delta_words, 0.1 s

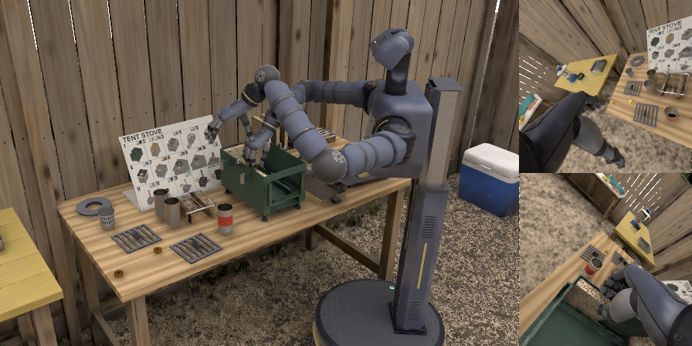R -1 900 1800, -3 100 -2, -77 -4 -63, 18, tips 15 30 124, 21 64 125, 3 63 125, -13 62 122, -28 61 109. L -79 662 1502, 0 100 0, 100 0 -7, 96, tips 15 12 123, 21 -106 124, 4 -106 125, -13 -107 122, -28 -104 102. Base. Camera 1836, 0 46 89, 100 -1 0

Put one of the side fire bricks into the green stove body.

R right 1 up 20 away 4 tipaway 0 open 10t500494500i500506500m500507500r500508500l500509500 L right 0 B500500500
